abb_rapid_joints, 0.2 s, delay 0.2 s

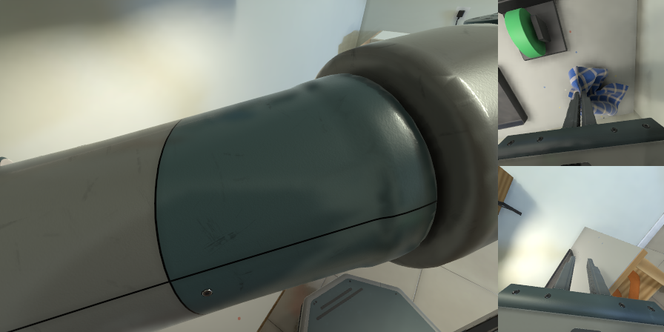R joints -25 53 -29 135 -47 -27 -38, 431 -219 903, 88 40 -24, -2 -47 -88, 29. L joints 74 83 -99 80 88 -57 19, 490 734 866, 14 8 -99, -35 94 2, 4. Torso joints 775. Base. Camera 22 454 1378, 67 -31 -67, -46 -89 -5
T_ROB_R: MoveAbsJ [-25.0,52.9,-28.6,135.5,-46.7,-27.1,-37.8], vmax, fine, tool0;
T_ROB_R: g_MoveTo 29.2;
T_ROB_L: MoveAbsJ [73.9,83.2,-98.9,80.0,88.0,-56.5,19.2], vmax, fine, tool0;
T_ROB_L: g_MoveTo 4.2;
Set_torso [775.3];
Set_base [0.0,0.0,0.0];

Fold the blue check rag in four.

T_ROB_R: MoveAbsJ [-25.0,52.9,-28.7,135.5,-46.6,-27.1,-37.9], vmax, fine, tool0;
T_ROB_L: MoveAbsJ [79.2,83.0,-93.9,84.8,85.0,-66.4,21.2], vmax, fine, tool0;
T_ROB_L: g_MoveTo 6.6;
